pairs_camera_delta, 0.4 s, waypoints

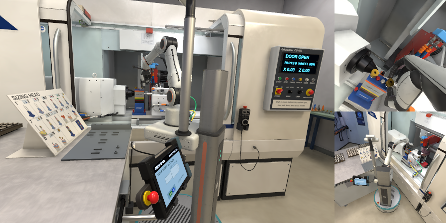R -245 -233 1628, -7 97 24, -17 -25 95, 15, tips 18 39 155, 30 89 158, 9 63 98, -14 59 87, -30 58 79. Base. Camera 1273, 4 -98 -20

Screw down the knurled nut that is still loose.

position x=+0 y=+0 z=+0 grip=-15 thumb thumb_x=-8 thumb_y=+12 thumb_z=-1 index index_x=+7 index_y=-12 index_z=-2 middle middle_x=+0 middle_y=+0 middle_z=-1 ring ring_x=+0 ring_y=+0 ring_z=+0 little little_x=+1 little_y=+0 little_z=-1 | base forward=+0 left=+0 turn_left=+0.0
